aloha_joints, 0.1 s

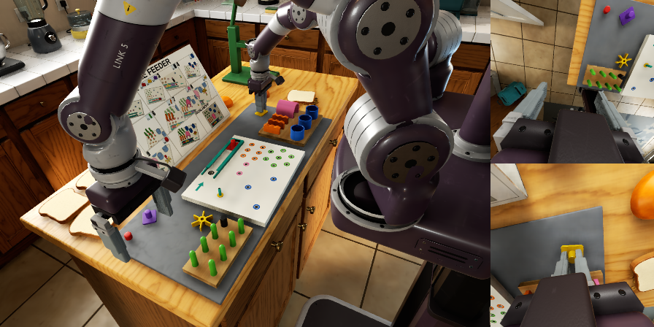R joints 23 77 8 48 0 47 -23, 555 -397 34, -1 1 -100, -1 -100 -1, 15. L joints 28 21 16 107 0 36 -28, 386 363 235, 0 0 -100, 0 -100 0, 94. Torso joints 921. Base. Camera 56 564 640, 41 -66 -63, -87 -48 -6
[0.493, 0.363, 0.287, 1.860, 0.001, 0.632, -0.494, 1.00, 0.401, 1.348, 0.131, 0.845, 0.006, 0.828, -0.395, 0.15, 0.921, 0.000, 0.000, 0.000]

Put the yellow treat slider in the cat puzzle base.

[0.494, 0.363, 0.288, 1.860, 0.001, 0.631, -0.495, 1.00, 0.401, 1.335, 0.133, 0.853, 0.005, 0.830, -0.395, 0.00, 0.921, 0.000, 0.000, 0.000]
